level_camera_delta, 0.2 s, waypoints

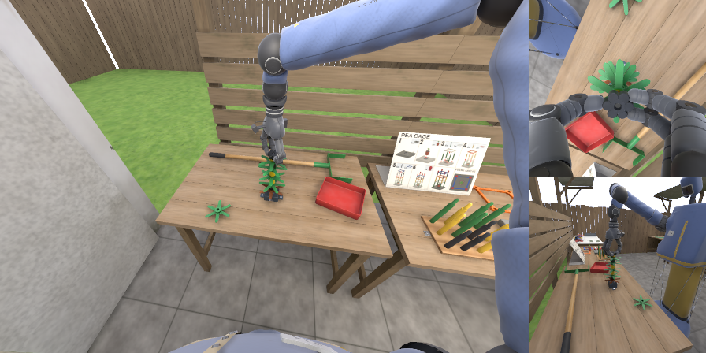R 33 434 579, 1 100 -1, -35 1 93, 32, tips 0 -31 160, 15 23 160, -15 24 160. Base. Head 1 43. Camera 688, 0 69 73, 100 0 0

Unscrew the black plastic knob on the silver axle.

R500500499500453500485t500512494i500488496m500488496 B500500499 E499500
